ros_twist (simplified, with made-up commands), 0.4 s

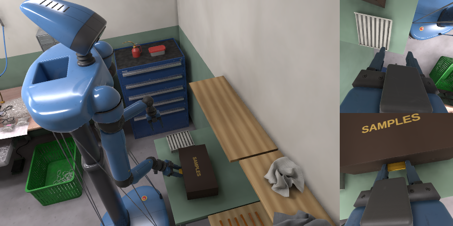R 375 -68 59, 76 -9 -64, -11 -99 0, 50. L 307 238 211, 13 -13 -98, -99 0 -13, 60. Base. Camera 201 -1064 1463, 12 75 -66, 97 -24 -9

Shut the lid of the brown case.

right_twist: {linear: {x: -0.003, y: -0.001, z: 0.002}, angular: {x: 0.00, y: 0.00, z: 0.00}}
right_gripper: {position: 0.072}
left_twist: {linear: {x: 0.000, y: 0.000, z: 0.000}, angular: {x: 0.00, y: 0.00, z: 0.00}}
left_gripper: {position: 0.060}
cmd_vel: {linear: {x: 0.000, y: 0.000}, angular: {z: 0.000}}
